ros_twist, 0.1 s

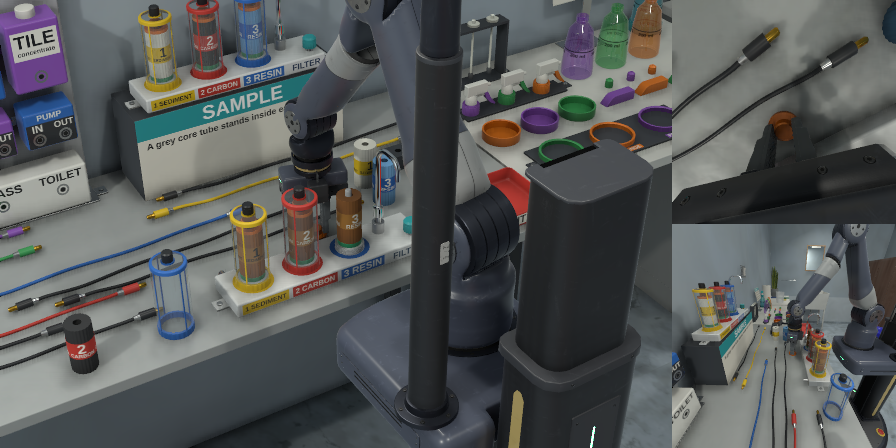R 427 50 820, 0 -1 -100, -29 -96 1, 22. Base. Camera -965 821 1949, 70 -41 -58, -52 -86 -2

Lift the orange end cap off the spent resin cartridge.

twist: {linear: {x: 0.005, y: -0.005, z: 0.002}, angular: {x: 0.00, y: 0.00, z: 0.00}}
gripper: {position: 0.040}
cmd_vel: {linear: {x: 0.000, y: 0.000}, angular: {z: 0.00}}
